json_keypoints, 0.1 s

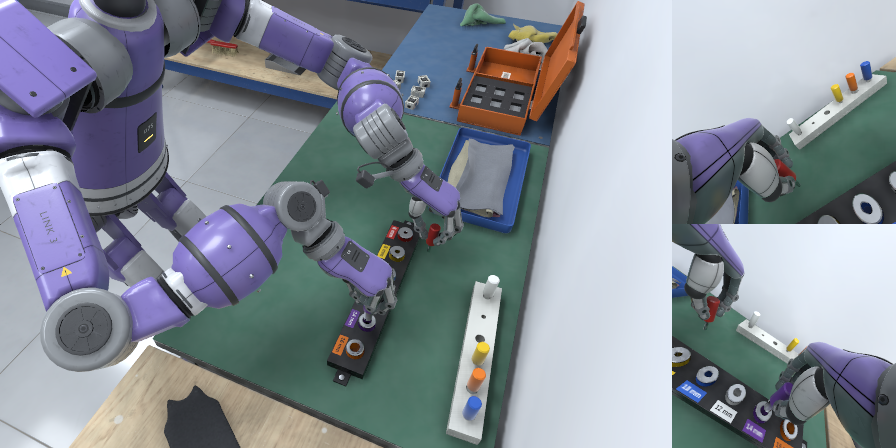R 526 -102 89, 7 0 -100, 100 0 7, 12, tips 15 35 124, 23 62 125, 6 60 125, -10 43 56. L 584 76 94, 7 0 -100, -100 0 -7, 12, tips 15 -35 123, 23 -60 125, 7 -63 125, -10 -42 56. Base. Camera 648 -516 731, -27 63 -73, 92 40 0
{"right": {"points": [518.2, -101.3, 209.1, 510.5, -101.7, 88.3, 542.2, -101.6, 90.5], "thumb": [15.1, 34.5, 123.8], "index": [23.4, 62.1, 124.7], "middle": [6.0, 60.3, 125.1], "ring": [-10.3, 43.0, 55.6]}, "left": {"points": [575.4, 75.7, 214.2, 568.3, 76.0, 93.3, 600.1, 76.1, 95.6], "thumb": [15.5, -34.5, 123.4], "index": [23.2, -59.8, 124.5], "middle": [6.7, -62.9, 124.8], "ring": [-9.9, -42.1, 56.0]}, "base": [0.0, 0.0, 0.000]}

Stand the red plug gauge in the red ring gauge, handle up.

{"right": {"points": [518.0, -101.3, 209.1, 516.2, -101.7, 88.7, 536.1, -101.7, 90.0], "thumb": [16.1, 45.5, 119.8], "index": [21.9, 54.1, 121.8], "middle": [5.8, 55.5, 123.3], "ring": [-10.3, 42.2, 56.3]}, "left": {"points": [555.5, 92.8, 213.2, 553.6, 93.4, 92.8, 573.5, 93.4, 94.1], "thumb": [16.2, -45.0, 119.9], "index": [22.4, -55.6, 123.2], "middle": [6.4, -56.3, 122.1], "ring": [-9.9, -42.1, 55.9]}, "base": [0.0, 0.2, 0.000]}
